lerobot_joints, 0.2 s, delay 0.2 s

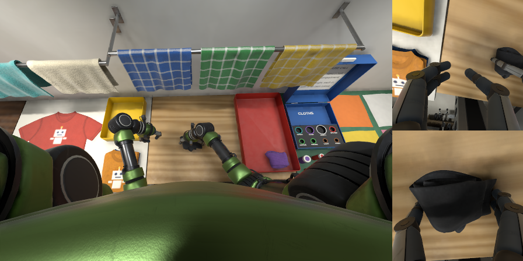R joints -32 -4 84 38 -62 108, 370 28 18, 0 0 -100, 0 -100 0, 126, tips 0 -72 146, 12 71 147, -12 71 147. L joints 19 -16 117 41 -104 91, 355 241 152, 0 1 -100, 18 -98 -1, 26, tips 0 22 146, 12 -21 147, -12 -21 147. Torso joints 756. Base. Head 0 69. Camera 88 1 956, 36 0 -93, 0 -100 0
{"right_j1.pos": -31.8, "right_j2.pos": -4.4, "right_j3.pos": 83.9, "right_j4.pos": 38.1, "right_j5.pos": -61.6, "right_j6.pos": 108.4, "right_grip.pos": 100, "right_thumb_x.pos": 0.0, "right_thumb_y.pos": -72.1, "right_thumb_z.pos": 146.2, "right_index_x.pos": 11.5, "right_index_y.pos": 71.4, "right_index_z.pos": 147.1, "right_middle_x.pos": -11.5, "right_middle_y.pos": 71.4, "right_middle_z.pos": 147.1, "left_j1.pos": 18.6, "left_j2.pos": -16.1, "left_j3.pos": 117.1, "left_j4.pos": 40.5, "left_j5.pos": -103.7, "left_j6.pos": 90.6, "left_grip.pos": 21, "left_thumb_x.pos": 0.0, "left_thumb_y.pos": 22.5, "left_thumb_z.pos": 145.6, "left_index_x.pos": 11.5, "left_index_y.pos": -20.9, "left_index_z.pos": 146.7, "left_middle_x.pos": -11.5, "left_middle_y.pos": -21.2, "left_middle_z.pos": 146.6, "t1.pos": 756.0, "forward.pos": 0.0, "left.pos": 0.0, "turn_left.pos": 0.0, "pan.pos": 0.0, "tilt.pos": 68.7}

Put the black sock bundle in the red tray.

{"right_j1.pos": -31.8, "right_j2.pos": -4.4, "right_j3.pos": 83.9, "right_j4.pos": 38.1, "right_j5.pos": -61.6, "right_j6.pos": 108.5, "right_grip.pos": 87, "right_thumb_x.pos": 0.0, "right_thumb_y.pos": -62.9, "right_thumb_z.pos": 149.2, "right_index_x.pos": 11.5, "right_index_y.pos": 64.3, "right_index_z.pos": 149.2, "right_middle_x.pos": -11.5, "right_middle_y.pos": 64.3, "right_middle_z.pos": 149.1, "left_j1.pos": 18.6, "left_j2.pos": -16.1, "left_j3.pos": 117.1, "left_j4.pos": 40.5, "left_j5.pos": -103.7, "left_j6.pos": 90.6, "left_grip.pos": 21, "left_thumb_x.pos": 0.0, "left_thumb_y.pos": 21.8, "left_thumb_z.pos": 145.6, "left_index_x.pos": 11.5, "left_index_y.pos": -20.7, "left_index_z.pos": 146.6, "left_middle_x.pos": -11.5, "left_middle_y.pos": -20.5, "left_middle_z.pos": 146.5, "t1.pos": 756.0, "forward.pos": 0.0, "left.pos": 0.0, "turn_left.pos": 0.0, "pan.pos": 0.1, "tilt.pos": 68.6}
